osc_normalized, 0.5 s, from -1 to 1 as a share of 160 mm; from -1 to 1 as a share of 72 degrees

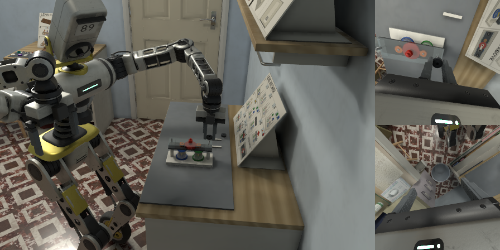R 278 -292 1080, 0 0 -100, 0 100 0, 110. L 503 213 894, 0 0 -100, 93 36 0, 23. Base. Camera 922 -746 1539, -41 76 -50, 87 49 2

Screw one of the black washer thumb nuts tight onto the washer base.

[0.000, 0.000, 0.000, 0.000, 0.000, 0.000, -1.00, 0.000, -0.004, -0.070, 0.000, 0.000, 0.000, 0.99, 0.000, 0.000, 0.000]
